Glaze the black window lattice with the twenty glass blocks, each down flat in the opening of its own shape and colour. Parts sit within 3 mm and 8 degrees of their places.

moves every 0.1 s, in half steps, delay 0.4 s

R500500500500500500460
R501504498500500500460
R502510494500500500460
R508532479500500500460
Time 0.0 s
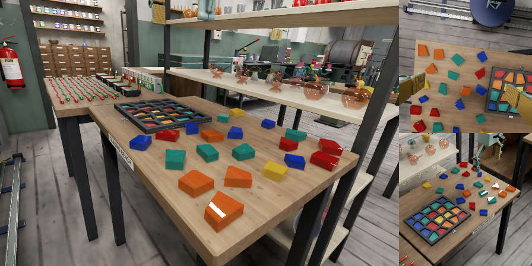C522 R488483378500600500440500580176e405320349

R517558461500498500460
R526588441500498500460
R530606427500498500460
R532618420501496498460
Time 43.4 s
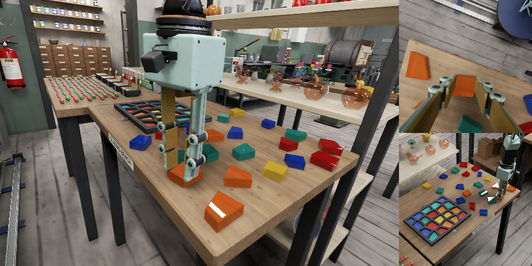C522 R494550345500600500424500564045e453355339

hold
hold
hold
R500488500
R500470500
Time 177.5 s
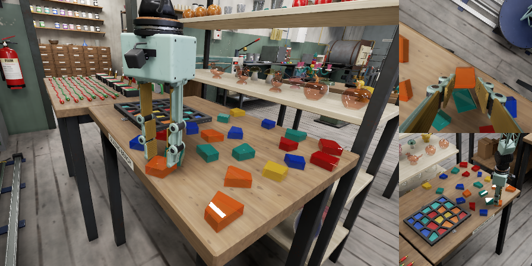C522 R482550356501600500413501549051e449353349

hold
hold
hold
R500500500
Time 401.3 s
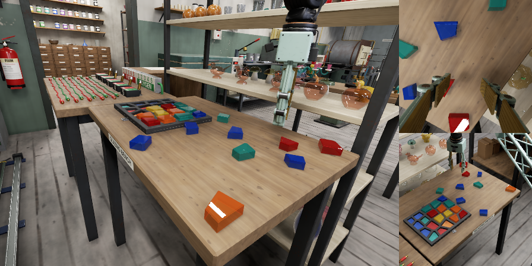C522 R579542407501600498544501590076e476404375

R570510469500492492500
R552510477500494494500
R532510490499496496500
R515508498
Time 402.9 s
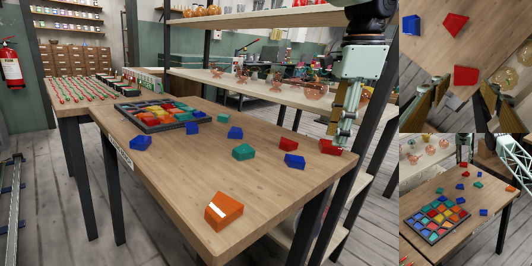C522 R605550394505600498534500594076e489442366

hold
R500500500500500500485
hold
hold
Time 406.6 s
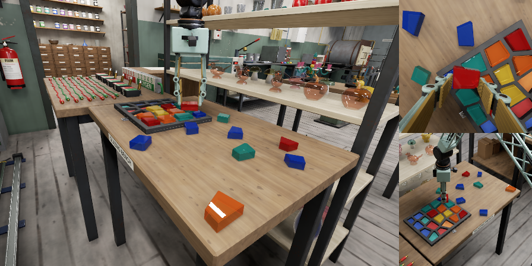C522 R487540450502600505400502494063e430360404

R402512548501454504500
R424518537501464504500
R449520528501474504500
R473522516501486504500
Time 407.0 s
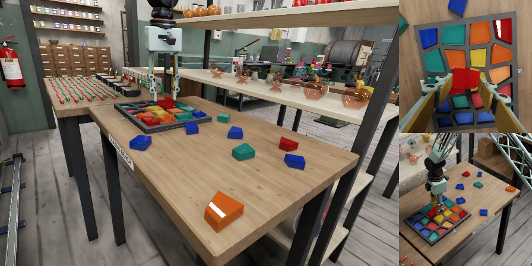C522 R461541462500600504412502452063e416357414

R490520508501494502500
R497512503
hold
hold
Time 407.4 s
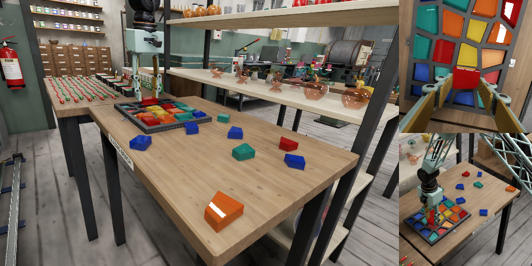C522 R446545469498600503426501432063e411358421

hold
R499500502
R499502504
R499508504
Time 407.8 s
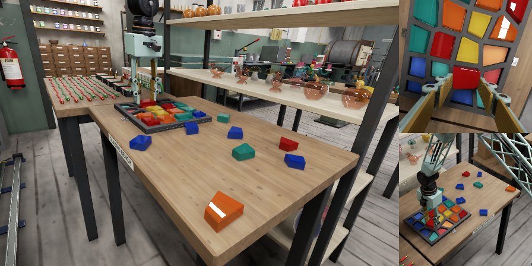C522 R445547470497600504427501431063e411359421

R499514502
R500516500
R500512500
R500506500
hold
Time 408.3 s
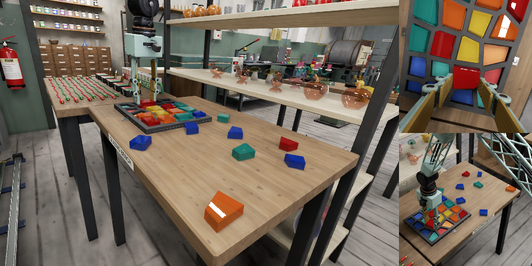C522 R445548470497600504427500431063e412361423

hold
R500500500500500500510
R500500500500500500508
hold
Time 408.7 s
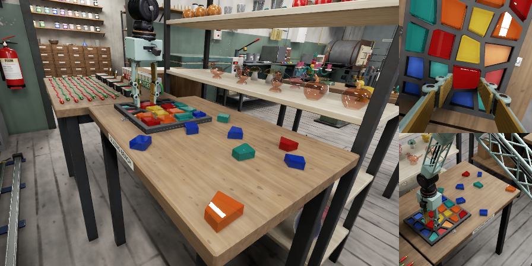C522 R445550470497600504427500431063e413362423

hold
hold
hold
R500494500
R500480500
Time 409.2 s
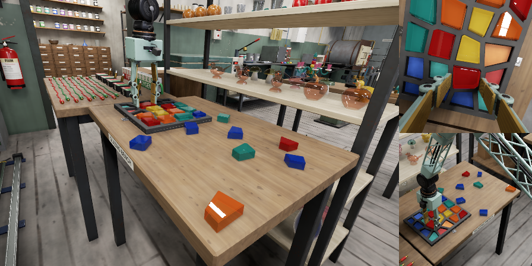C522 R445550470497600504427500431071e413362423

R503468497
R508466494
R527474483500500500484
R554484469
R581490451
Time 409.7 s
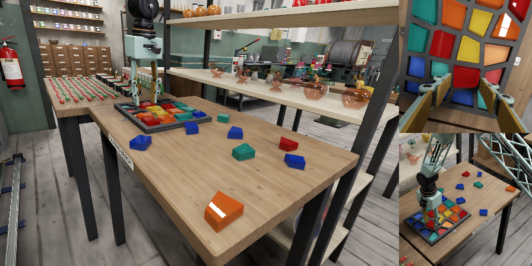C522 R445546470497600504427501431071e411360422

R603496439498500499500
R616498432
R619500428
R619502428497498497500
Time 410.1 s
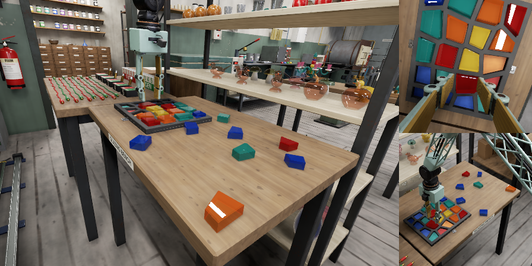C522 R458542462497600504427501431055e417357415

R621502429
R621502429
R619500428
R619502428497500495500
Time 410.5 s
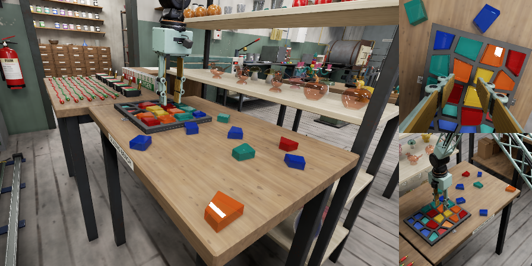C522 R481542448496600503428500431055e431361403

R621500429
R621500429
R621502429498500493500
R621502429
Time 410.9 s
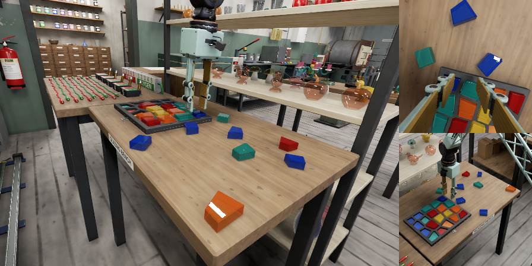C522 R509542431496600502428499430055e445367392

R619502428
R621502429497498495500
R621502429
R615502434
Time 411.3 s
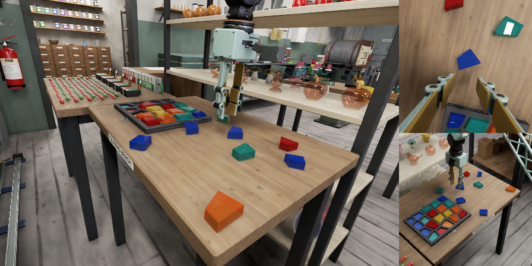C522 R531542417497600502428499430055e457375381

R605504439498500493500
R588508451
R566510464
R544510477
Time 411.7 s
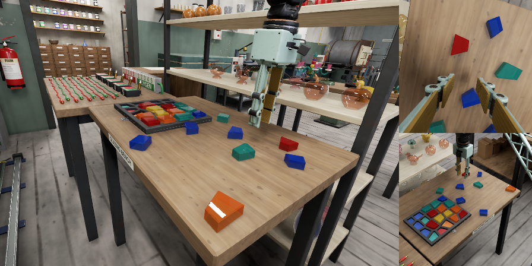C522 R557542401497600501429499430055e469387370

R522510487
R509506496
hold
hold
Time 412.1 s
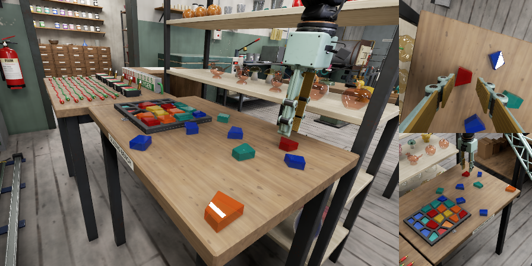C522 R572544392498600500429499430055e476397365

hold
hold
R499516502
R499532502
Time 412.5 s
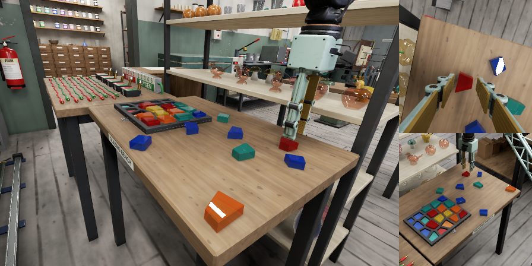C522 R572544392500600500429500430055e476397365

R500538500
R500530500500500500495
R500518500
R500512500
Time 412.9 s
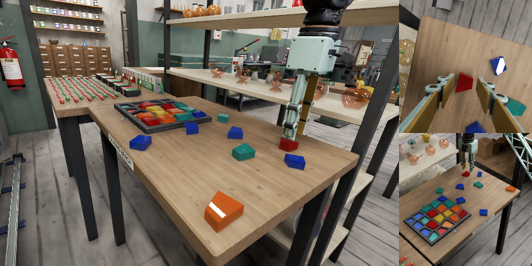C522 R572548392500600500429500430055e477399365

R500504500
hold
R500500500500500500485
R500500500
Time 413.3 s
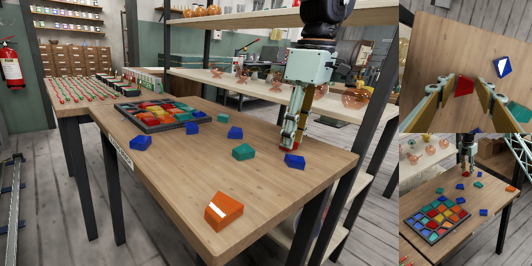C522 R572553392500600500429500430050e478402366

hold
hold
hold
R500502500501500498490
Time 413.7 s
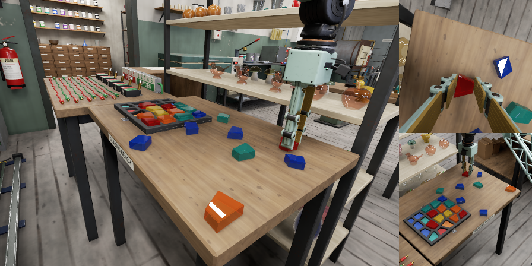C522 R572553392500600500429500430042e478402366

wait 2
R500480500
R500458500
R493444502500504500500
R483452508499510502500
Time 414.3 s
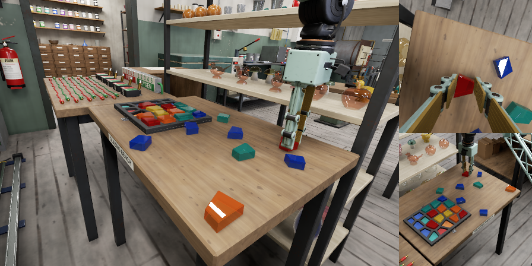C522 R572553392500600500429500430042e478402366

R460468518499526502500
R436478530499542502500
R410490542499556502500
R396496549499566502500
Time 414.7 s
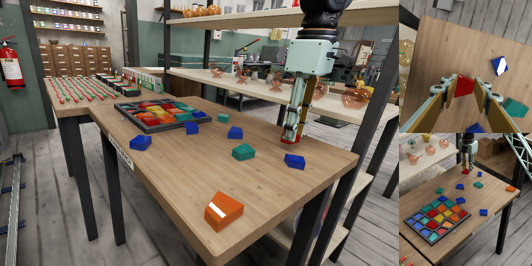C522 R571544393501600500427501431042e475395365

R389498551499570504500
R389498551501570504500
R391500550500568506500
R394498548500568506500
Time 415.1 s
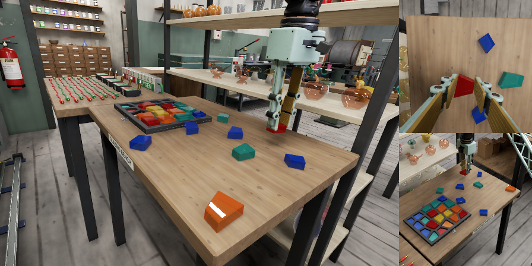C522 R553541401502600500406502466042e466381371

R396500549501570504500
R392500548501570504500
R391500550501568504500
R396500549501566504500
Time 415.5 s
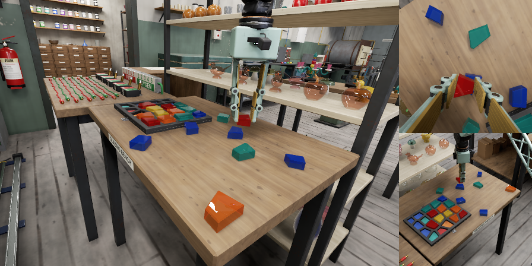C522 R530541412502600500402502518042e454370379

R398500549501566504500
R396500547501568504500
R398498547501566504500
R398498547501566504500
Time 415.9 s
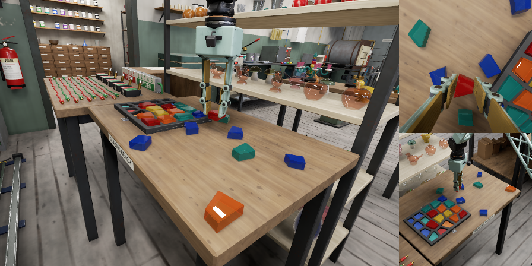C522 R510541422502600500420502560042e443362388

R398500549501566504500
R398500547501566504500
R400500548501564502500
R401500546501564502500
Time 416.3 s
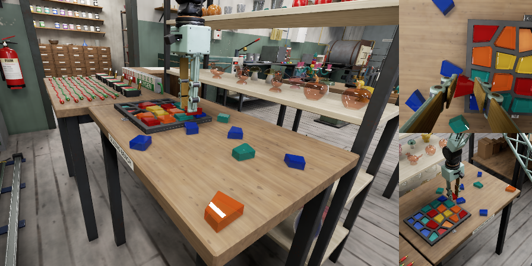C522 R488541432502600500459501591042e432357396

R403500546501564502500
R403500544501562504500
R403504546503562505500
R405510545503562503500
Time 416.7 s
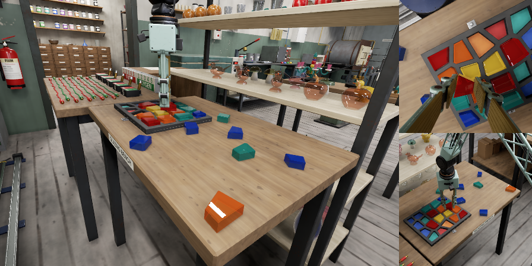C522 R463541444502600499513500599042e420353405

R419514538501552502500
R438520529501540504500
R462522519501526504500
R480522511501512502500
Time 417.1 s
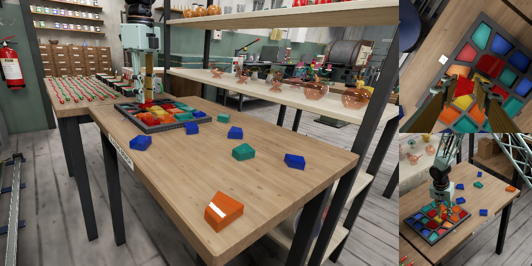C522 R442542453502600500557499582042e408351414

R492516506501504502500
hold
hold
hold
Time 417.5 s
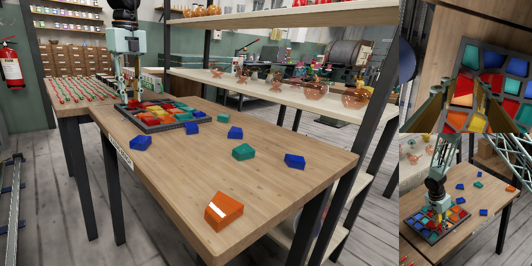C522 R433545458501600499573500569042e404353420

hold
R500508500
R502516501
R502518501
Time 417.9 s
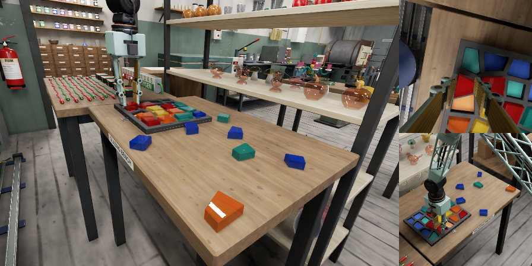C522 R433547458500600500573500568042e405354421

R501514498
hold
R500502500501500498500
hold
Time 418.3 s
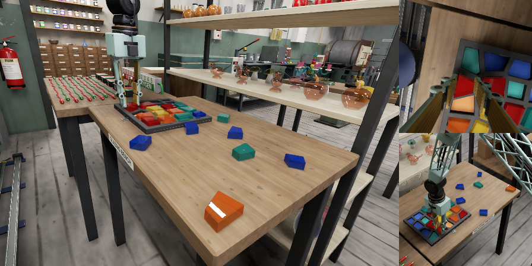C522 R433549458500600500573500568042e406356422

hold
R500500500500500500510
R500500500500500500504
hold
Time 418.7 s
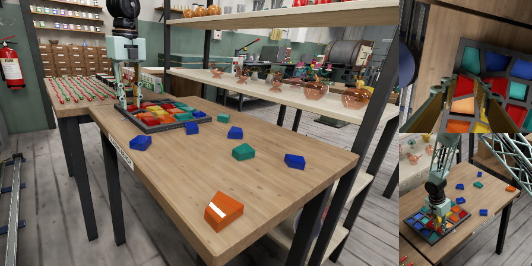C522 R433551458500600500573500568042e406357423

hold
R500498500
R500486500
R500472500
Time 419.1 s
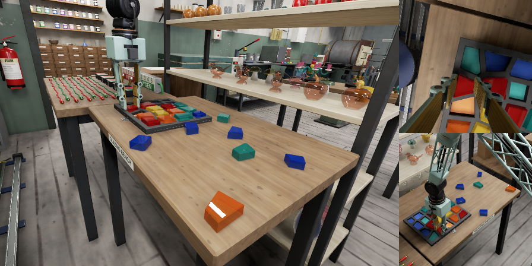C522 R433551458500600500573500568046e406357423

R503466495
R510472484500500500531
R525480459
R539486434
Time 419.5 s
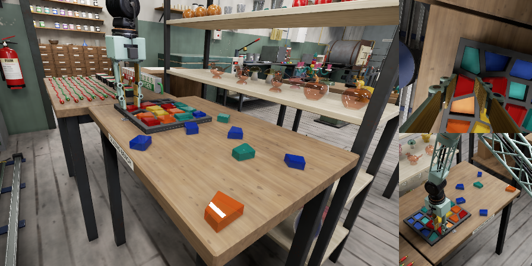C522 R433549458501600500573500568046e405354421

R555494409499498502500
R566498393
R572500385498498499500
R571500382498498499500
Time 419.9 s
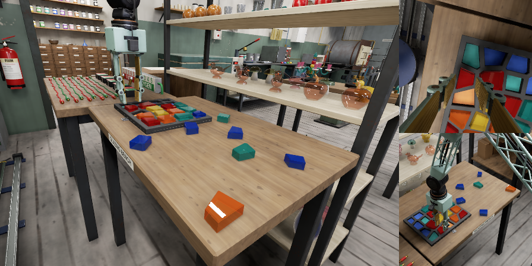C522 R436543452501600500573499568063e407350414

R571500382
R571500382496498499500
R571500382
R570500384497498497500
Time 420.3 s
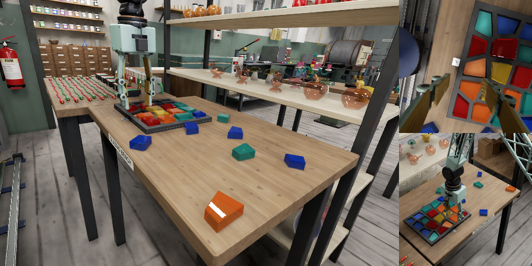C522 R452542426499600502572499570077e420348398

R570500384497496497500
R571500382
R573500383
R573502383494498498500
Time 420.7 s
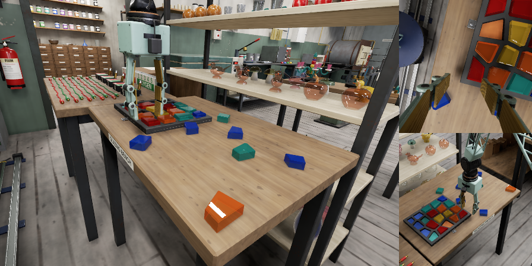C522 R467542401499600502571499571077e432347379

R571500382
R573502383495498497500
R573500381497498497500
R573500383497498497500
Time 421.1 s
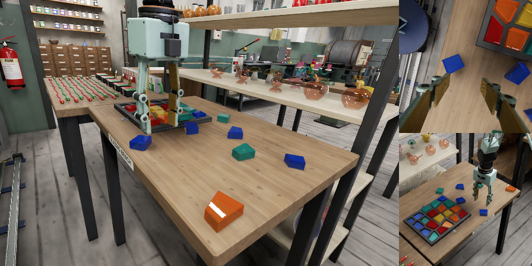C522 R480542379499600502569499572077e442348360

R571500382495498497500
R570502384495498497500
R568504394
R559504404496498499500
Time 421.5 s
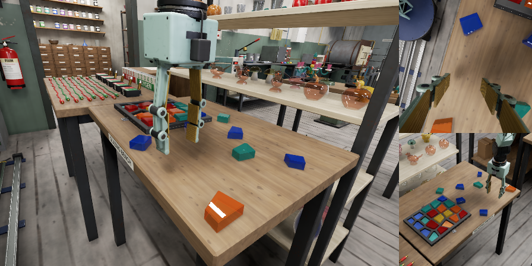C522 R495542353499600502568499573077e449351341

R547506426
R533510447495498497500
R518510470
R510506486
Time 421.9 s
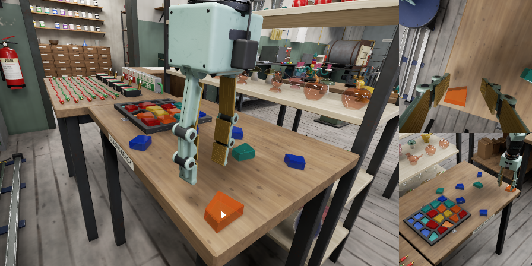C522 R510543327499600502567499574077e454355325

R505504497
hold
hold
hold
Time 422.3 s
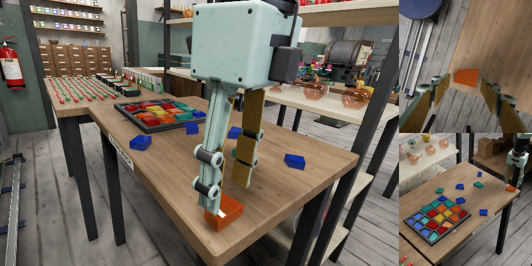C522 R515544319500600501566500575077e456357320

R502516501
R501532502
R499538502
R498530499500500500495
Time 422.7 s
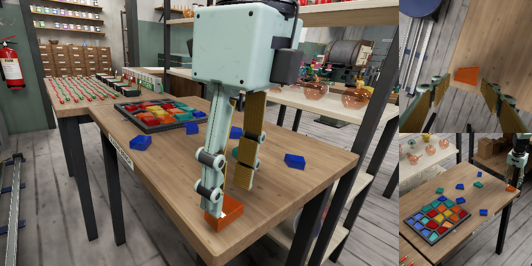C522 R515545319500600500566500575077e456358321

R500518500
R502512501
hold
hold
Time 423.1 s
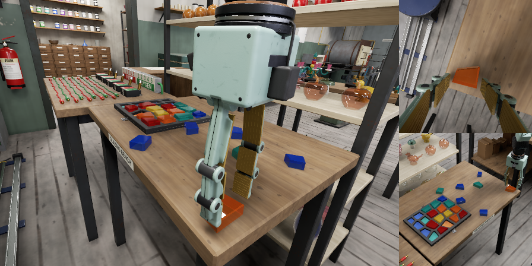C522 R515551319500600500566500575077e460362321

hold
R498500499500500500485
hold
R500500500
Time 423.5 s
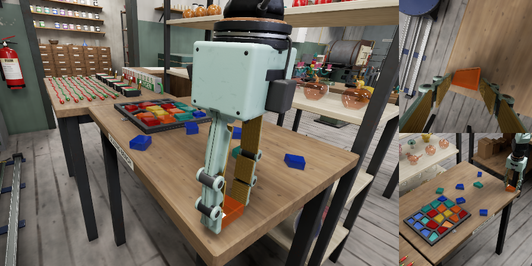C522 R515553319500600500566500575072e461363321

hold
hold
hold
hold
R500500500500500500490
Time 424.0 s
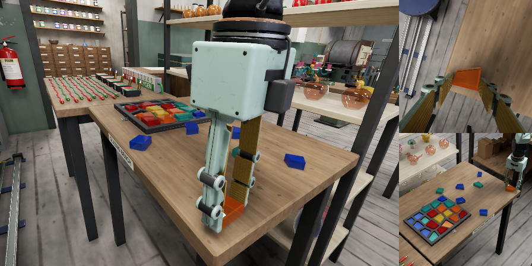C522 R515553319500600500566500575064e461363321

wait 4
R500480500
R500458500
R497446505
R491454516
R477468539
R464478565
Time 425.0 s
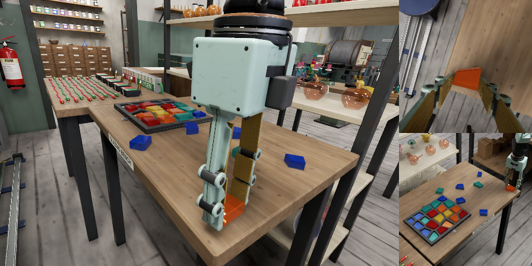C522 R515549319500600500566500575064e459360321

R451490590500498500500
R442496607
R436500613
R434502613
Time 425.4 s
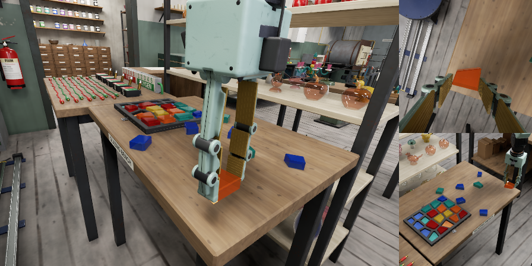C522 R511541327501600500566500575064e453353327

R434500613
R436498615
R436498615
R434500613503498503500
